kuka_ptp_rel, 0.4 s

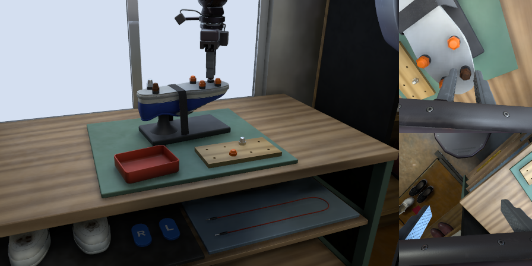R joints 154 13 -113 125 -46 47 -153, 308 4 380, 0 0 -100, 0 100 0, 110. L joints -45 128 8 91 -46 26 36, 466 477 172, 0 0 -100, 99 12 0, 26. Torso joints 800. Base. Camera -504 235 406, 89 25 -39, 28 -96 1

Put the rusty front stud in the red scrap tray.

R: PTP_REL {A1 0.00, A2 0.05, A3 -0.05, A4 0.03, A5 0.01, A6 -0.02, A7 -0.05}
L: PTP_REL {A1 1.35, A2 7.24, A3 -9.03, A4 1.70, A5 11.53, A6 3.27, A7 -44.22}
